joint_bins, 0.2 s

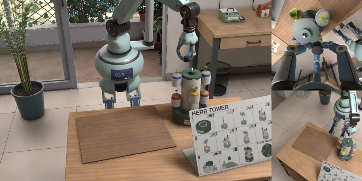R joints -33 27 72 -4 74 -164, 473 304 352, 0 0 -100, -95 -32 0, 27, tips 0 -20 146, 20 11 146, -18 11 147. Torso joints 284. Base. Camera 2030 -200 1142, -85 12 -52, 16 99 -2

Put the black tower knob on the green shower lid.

129 135 117 128 132 123 20 128 128 128 128 128 128 128 128 128 128 128 128 128
